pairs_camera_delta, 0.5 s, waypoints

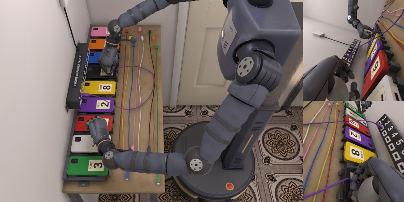R -196 -144 1463, 0 58 81, -41 74 -53, 0, tips 17 39 107, 19 52 108, 7 44 66, -10 42 59, -22 40 54. L -247 109 1225, -63 1 78, -5 100 -5, 1, tips 17 -35 106, 18 -58 108, 6 -43 74, -10 -40 66, -21 -39 59. Base. Camera 1144, 0 -58 -82

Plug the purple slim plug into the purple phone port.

R: position x=+0 y=+0 z=+1 rotation rx=+0.1 ry=+0.0 rz=+0.0 grip=+2 thumb thumb_x=+0 thumb_y=-4 thumb_z=-1 index index_x=-2 index_y=+9 index_z=+0 middle middle_x=+0 middle_y=-1 middle_z=+6 ring ring_x=+0 ring_y=-2 ring_z=+5 little little_x=+0 little_y=+0 little_z=+4 | L: position x=+0 y=-1 z=+0 rotation rx=+0.0 ry=+0.2 rz=-0.1 grip=+1 thumb thumb_x=+0 thumb_y=+0 thumb_z=+0 index index_x=+0 index_y=+0 index_z=+0 middle middle_x=+0 middle_y=+0 middle_z=+0 ring ring_x=+0 ring_y=+0 ring_z=+0 little little_x=+0 little_y=+0 little_z=+0 | base forward=+0 left=+0 turn_left=+0.0
